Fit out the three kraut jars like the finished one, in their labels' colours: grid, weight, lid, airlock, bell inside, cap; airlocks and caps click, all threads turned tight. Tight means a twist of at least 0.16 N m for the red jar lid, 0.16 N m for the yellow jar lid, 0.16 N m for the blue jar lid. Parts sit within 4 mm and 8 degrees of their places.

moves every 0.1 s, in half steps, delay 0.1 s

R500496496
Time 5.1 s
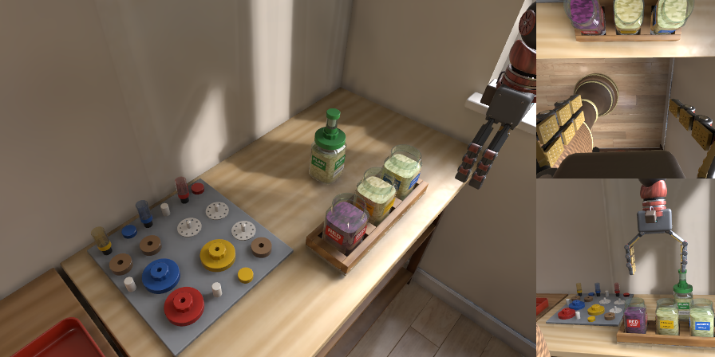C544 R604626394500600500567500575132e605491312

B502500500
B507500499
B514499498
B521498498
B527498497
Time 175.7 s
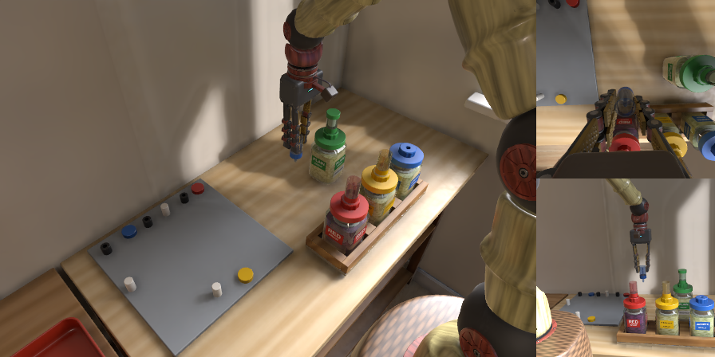C544 R524646441499600500569501573030e554519357

R633480524
R632482521
R632482521
R634484522501500498500
R633488524
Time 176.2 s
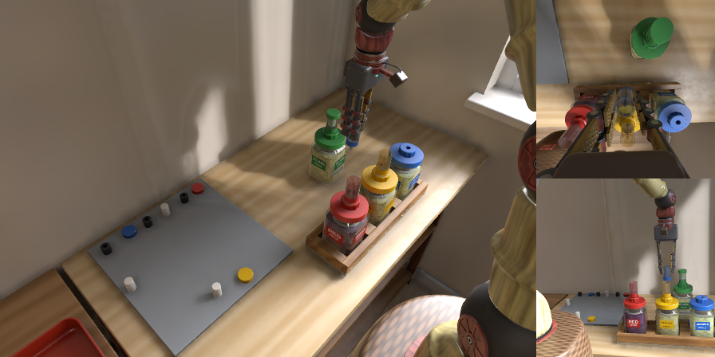C544 R560642448499600500569501573030e569517358

R631494523
R625500523
R614508518
R580516512
R543518505
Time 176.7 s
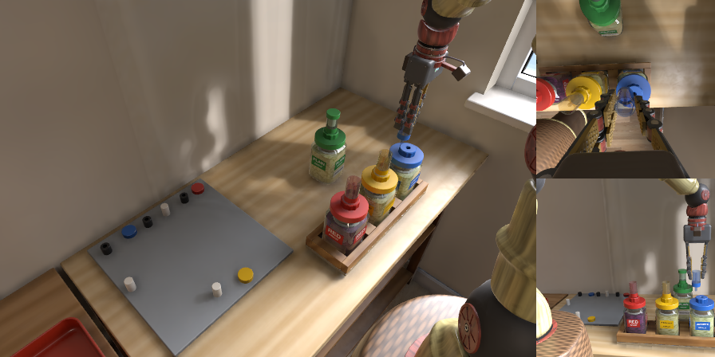C544 R591643454499600500569501572030e582521363

R515512500
R503500499
hold
hold
hold
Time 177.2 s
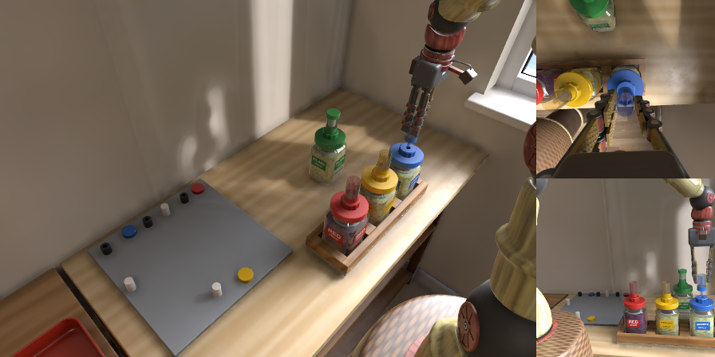C544 R593645454500600500569500573030e582521364

hold
R500498496
R498496495
R498496495
hold
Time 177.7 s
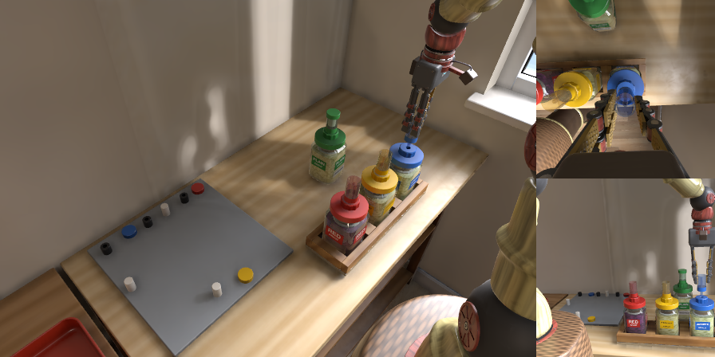C544 R592645454500600500569500572030e582521364

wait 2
R501498498
R501502498
R502504496
R502506496
R500508496
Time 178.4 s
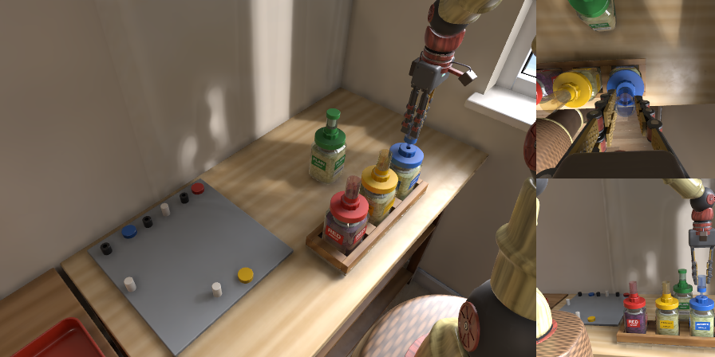C544 R593646454500600500569500573030e582522365

R499508497
R499506497
R501506498
R502508496
R500508496
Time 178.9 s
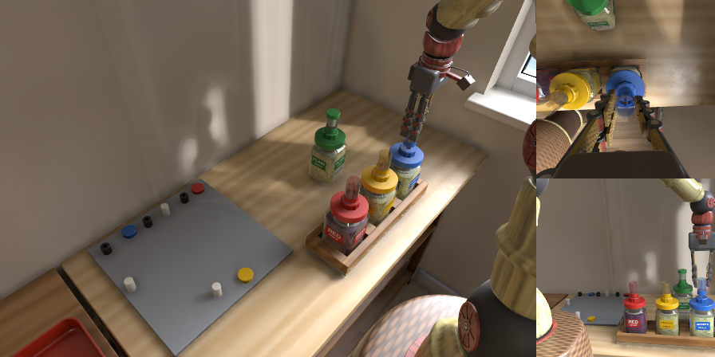C544 R593650454500600500569500573030e583523366

R500506496
R499506497
R501508498
R501508498
R500512496
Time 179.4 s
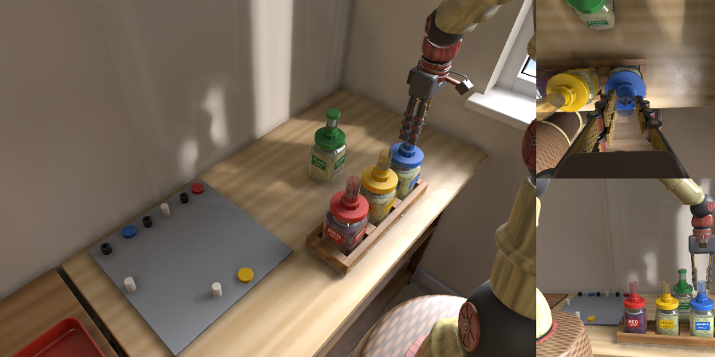C544 R593652454500600500569500573030e583524367

R500518496
R499520497
hold
R499516497
R499510497
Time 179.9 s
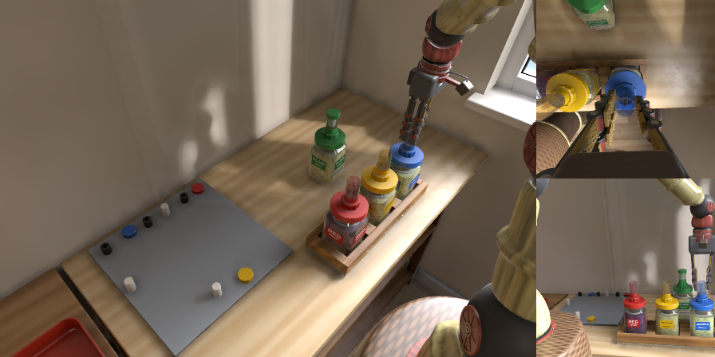C544 R593652454500600500569500573030e583525368

R499506497
R499500497
R499496497
R499494497
hold
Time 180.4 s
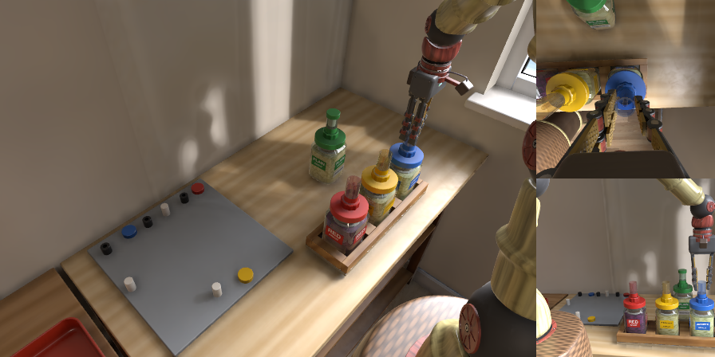C544 R593652454500600500569500573030e583524367

hold
R499494497500500500516
hold
hold
hold
hold
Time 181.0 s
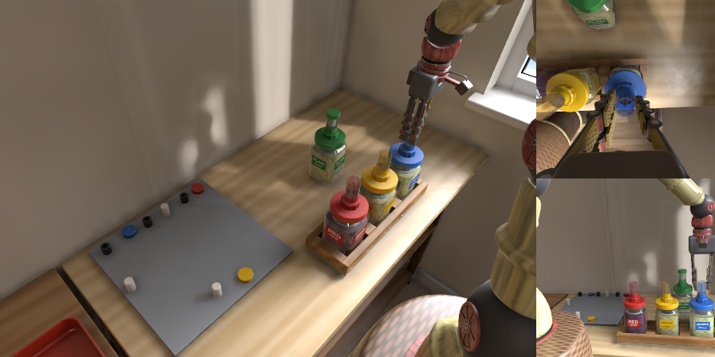C544 R592652454500600500569500573036e582524367

R502496496
hold
hold
R500490496
R500482496
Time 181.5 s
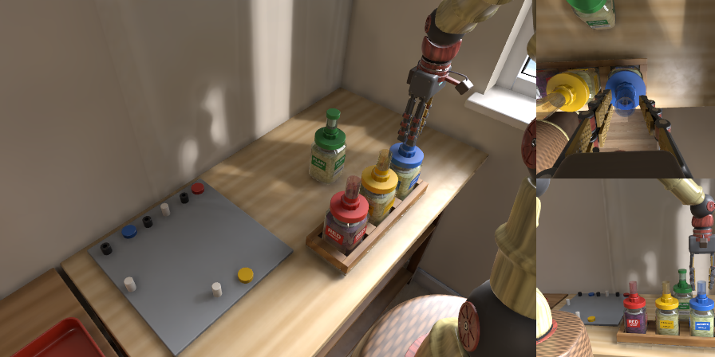C544 R593651454500600500569500573046e582524366

R499466497
R501446498
R492438492
R475442483
R445458470
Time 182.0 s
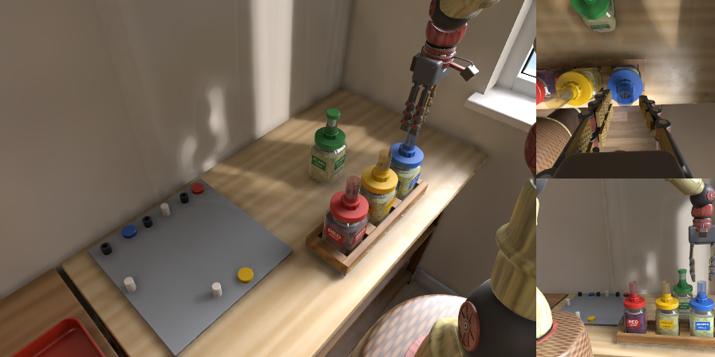C544 R592642454500600500569500573046e582520362

R414478457500500500500
R396500449
R388514446
R388522446
R389526444
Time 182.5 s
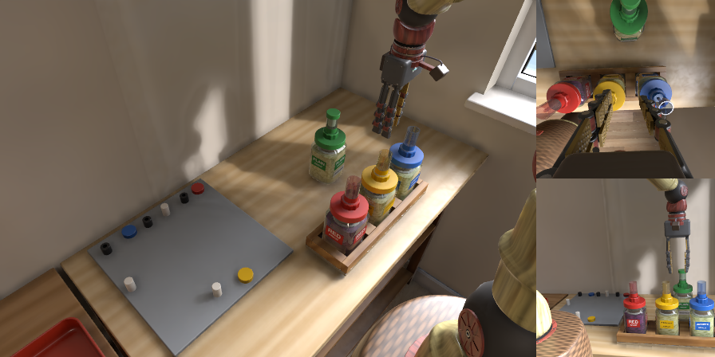C544 R569638443501600500569499573046e572514353

R390530442
R389530444
R391534445
R390536447
R390536447
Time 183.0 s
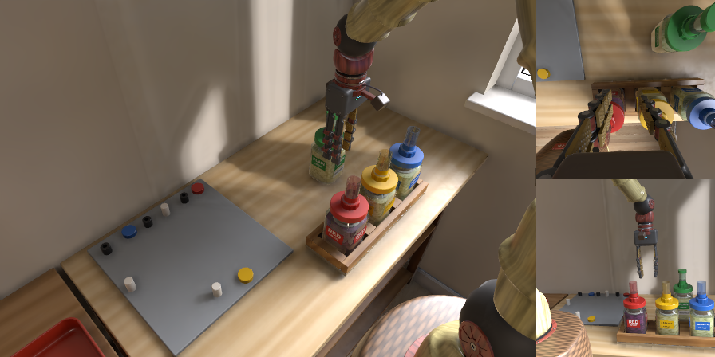C544 R539647429501600500569499573046e561514348

R391536445
R391536445
R390536447
R390538447
R390540447
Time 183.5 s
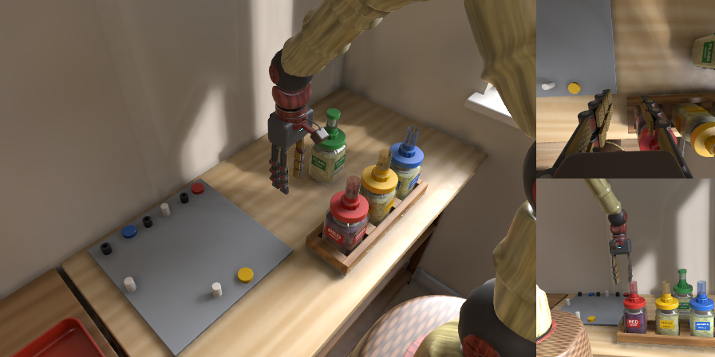C544 R506658413501600500569499573046e544518347

R390540447
R392540448
R392538448
R392538448
R391536449
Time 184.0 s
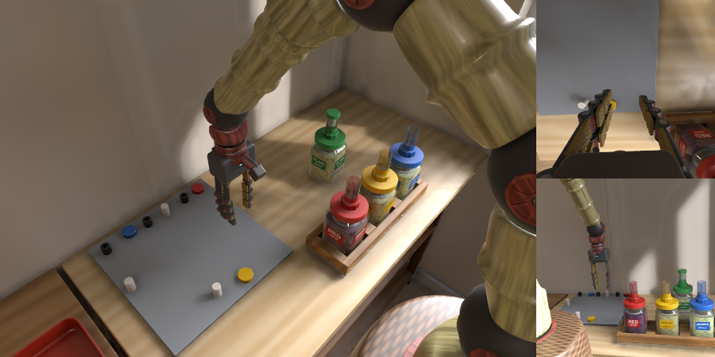C544 R476670399501600500569499572046e526527346

R391536449
R389536449
R391538449
R391536449
R391534449
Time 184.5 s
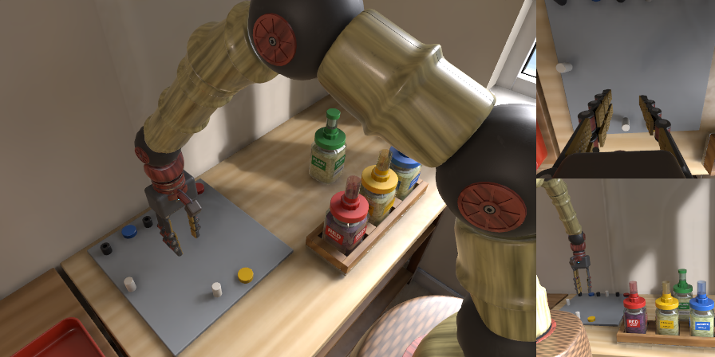C544 R448679386501600500569499572046e510536343

R395530451
R403528452
R421520462
R449514476
R474504489
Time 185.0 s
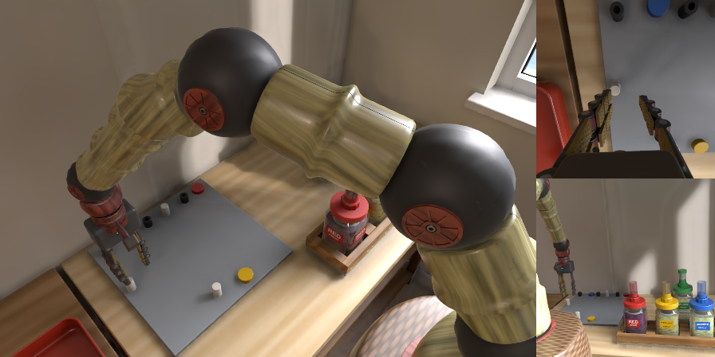C544 R420688373501600500569499573046e492551338

R493498497
hold
hold
R502498501
hold
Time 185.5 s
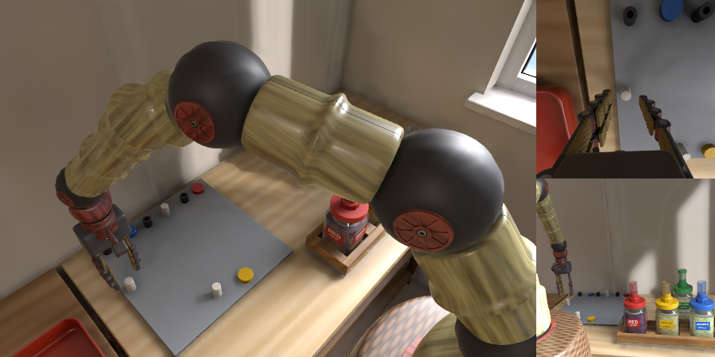C544 R418689372500600500569500573046e492551338

R503498503
hold
hold
hold
R503512499500500500493
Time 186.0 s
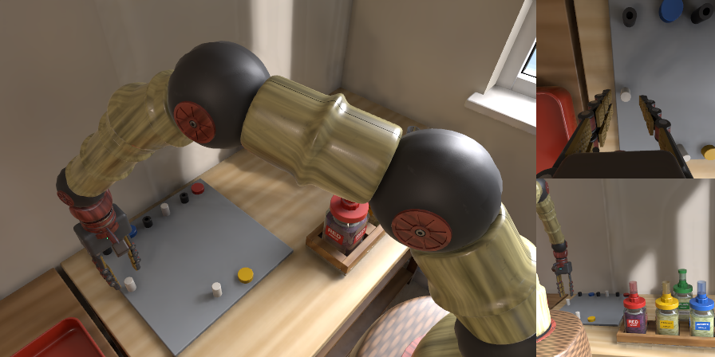C544 R417689372500600500569500573046e492552338

R503528499
R504532500
R502522501
R504510502
hold
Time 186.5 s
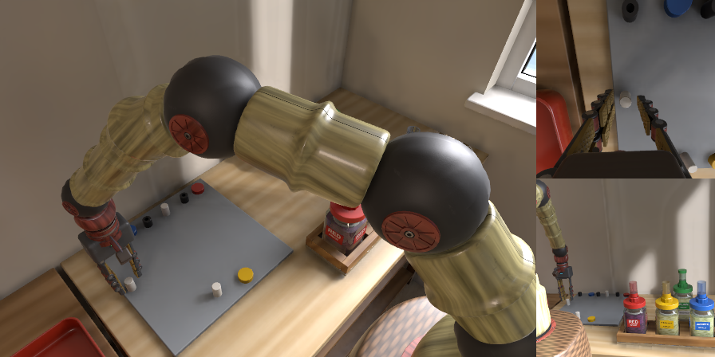C544 R417696372500600500569500573039e490556339

R503494499
hold
hold
hold
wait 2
R504494500
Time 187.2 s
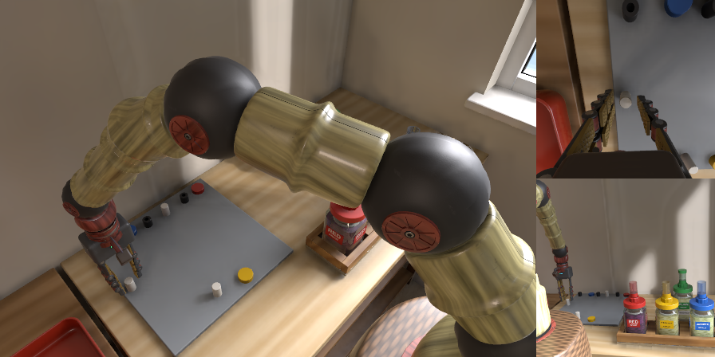C544 R417696372500600500569500573039e490556339

hold
hold
hold
R503496499500500500476
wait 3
R504496502
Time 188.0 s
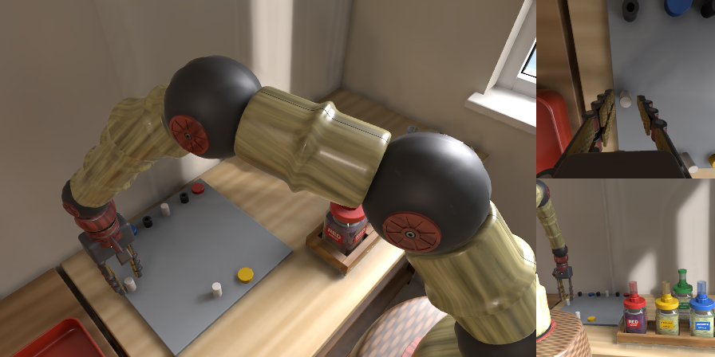C544 R418696372500600500569500573038e490556339

hold
hold
hold
R503496499
hold
R503490499500500500494
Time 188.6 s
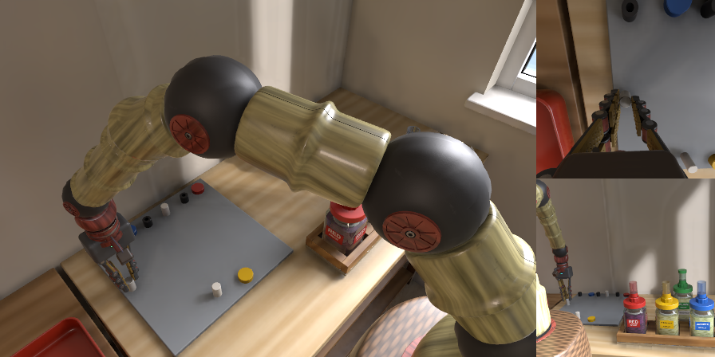C544 R418696372500600500569500573020e490556339

R503482499
R510460502
R522430505
R544408510
R569400516
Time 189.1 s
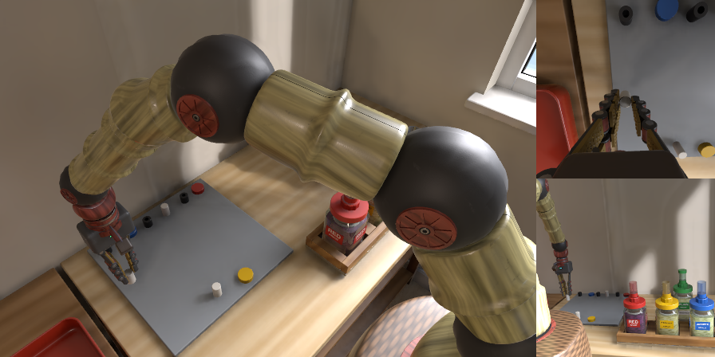C544 R422683373500600500569500573020e496545338

R590404523
R601414528
R608426528
R611434530
R616438529
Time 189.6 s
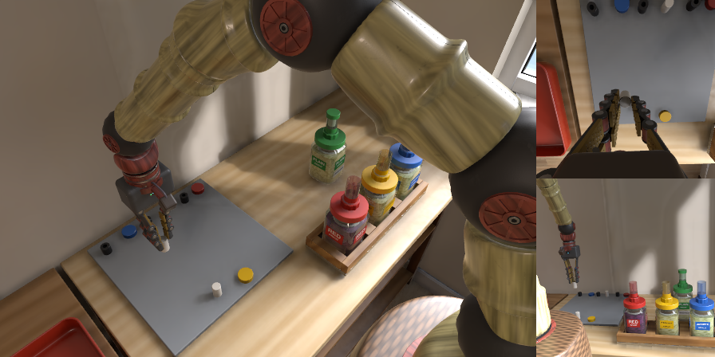C544 R445663380499600500569501573020e514528336

R619442531
R621446532
R624448531
R624452531
R623456533
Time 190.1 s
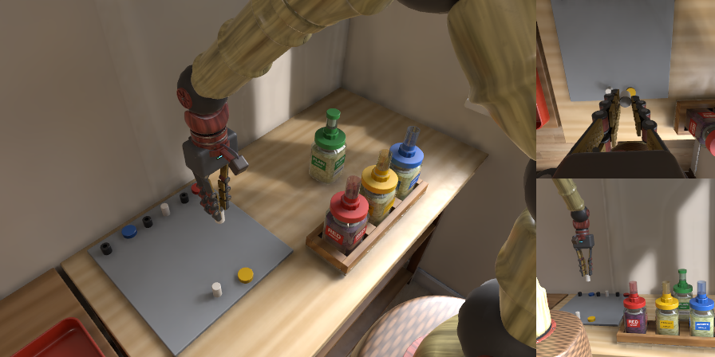C544 R477648388499600500569501573020e537514333

R625458533
R625460533
R627464532
R627468532
R627470532
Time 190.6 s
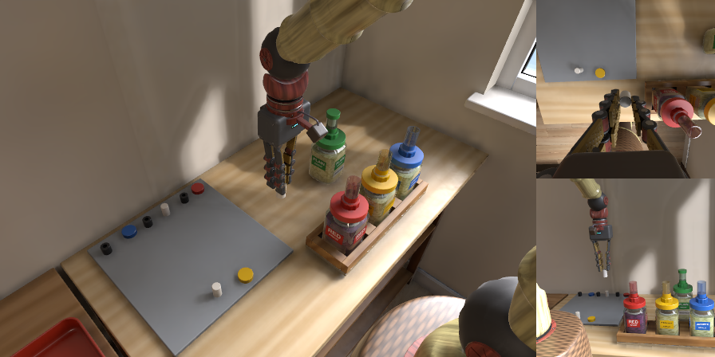C544 R514637398499600500569501573020e559505325

R627472534
R623480533
R618488530
R595500523
R561510515
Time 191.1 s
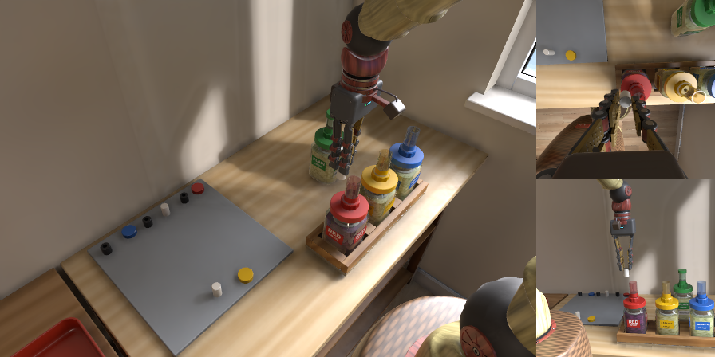C544 R542633406499600500569501573020e567504323

R530512506
hold
hold
hold
R502498496
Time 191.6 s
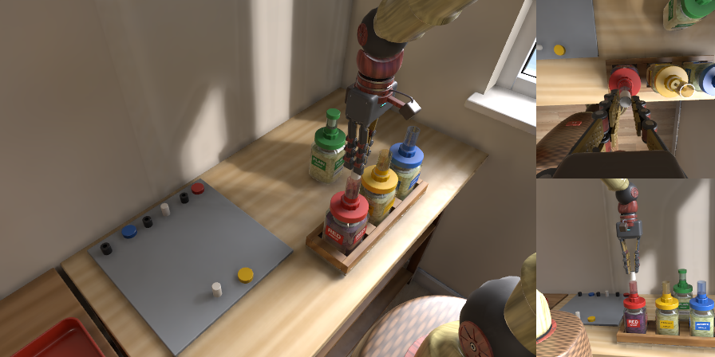C544 R548635407500600500569500573020e568504325

hold
hold
R499500497
hold
hold
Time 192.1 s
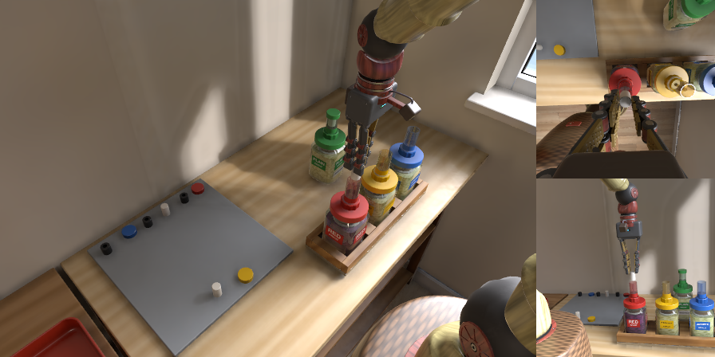C544 R548635407500600500569500573020e568504325

R502496496
hold
hold
R501502498
R501510498
R502526496
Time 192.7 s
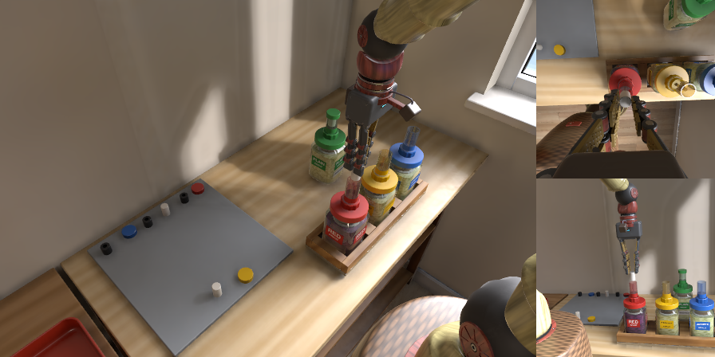C544 R548636407500600500569500573020e568504325

R502540496
R501538498
R501524498502500501500
R502508496
R502500496
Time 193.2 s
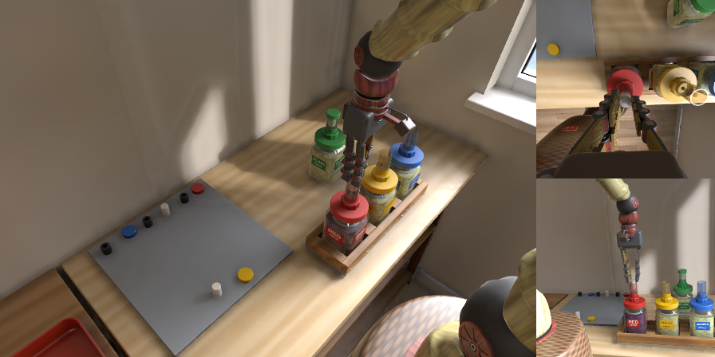C544 R548645407500600500569500573020e567507330

hold
hold
R501498498500500500520
hold
hold
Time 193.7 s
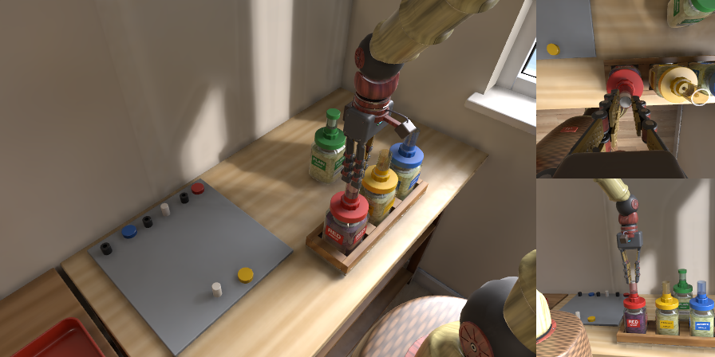C544 R548645407500600500569500573020e567507330

hold
hold
hold
R499496497
R499488497
